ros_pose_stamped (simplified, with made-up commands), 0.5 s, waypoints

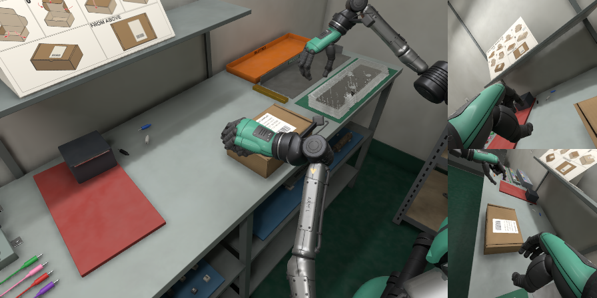R 622 -233 981, -11 8 -99, 59 81 0, 40, tips 15 19 124, 21 74 125, 4 74 125, -13 75 121, -27 76 109. L 611 182 972, 63 7 -77, -75 -20 -63, 24, tips 15 -20 124, 15 -74 125, 6 -44 74, -10 -40 66, -22 -39 59. Base. Camera 234 606 1470, 52 -53 -67, -74 -67 -3
right_pose: {position: {x: 0.6219, y: -0.2327, z: 0.9809}, orientation: {x: -0.308, y: -0.949, z: -0.022, w: 0.066}}
right_gripper: {position: 0.0397}
right_thumb: {thumb_x: 0.0146, thumb_y: 0.0190, thumb_z: 0.1239}
right_index: {index_x: 0.0213, index_y: 0.0735, index_z: 0.1250}
right_middle: {middle_x: 0.0039, middle_y: 0.0738, middle_z: 0.1254}
right_ring: {ring_x: -0.0126, ring_y: 0.0747, ring_z: 0.1212}
right_little: {little_x: -0.0275, little_y: 0.0764, little_z: 0.1094}
left_pose: {position: {x: 0.6112, y: 0.1825, z: 0.9715}, orientation: {x: -0.737, y: 0.584, z: -0.240, w: 0.240}}
left_gripper: {position: 0.0243}
left_thumb: {thumb_x: 0.0151, thumb_y: -0.0197, thumb_z: 0.1244}
left_index: {index_x: 0.0153, index_y: -0.0742, index_z: 0.1253}
left_middle: {middle_x: 0.0064, middle_y: -0.0438, middle_z: 0.0743}
left_ring: {ring_x: -0.0101, ring_y: -0.0399, ring_z: 0.0659}
left_little: {little_x: -0.0218, little_y: -0.0391, little_z: 0.0592}
base: {forward: 0.0000, left: 0.0000, turn_left: 0.000}

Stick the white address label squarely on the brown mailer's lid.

right_pose: {position: {x: 0.6227, y: -0.2343, z: 0.9819}, orientation: {x: -0.308, y: -0.949, z: -0.020, w: 0.066}}
right_thumb: {thumb_x: 0.0146, thumb_y: 0.0191, thumb_z: 0.1239}
right_index: {index_x: 0.0213, index_y: 0.0736, index_z: 0.1249}
right_middle: {middle_x: 0.0040, middle_y: 0.0738, middle_z: 0.1257}
right_ring: {ring_x: -0.0126, ring_y: 0.0748, ring_z: 0.1212}
right_little: {little_x: -0.0274, little_y: 0.0766, little_z: 0.1094}
left_pose: {position: {x: 0.6108, y: 0.1829, z: 0.9716}, orientation: {x: -0.737, y: 0.584, z: -0.240, w: 0.240}}
left_gripper: {position: 0.0245}
left_thumb: {thumb_x: 0.0152, thumb_y: -0.0195, thumb_z: 0.1244}
left_index: {index_x: 0.0154, index_y: -0.0745, index_z: 0.1253}
left_middle: {middle_x: 0.0064, middle_y: -0.0438, middle_z: 0.0742}
left_ring: {ring_x: -0.0102, ring_y: -0.0399, ring_z: 0.0654}
left_little: {little_x: -0.0212, little_y: -0.0395, little_z: 0.0588}
base: {forward: -0.0001, left: -0.0001, turn_left: 0.000}
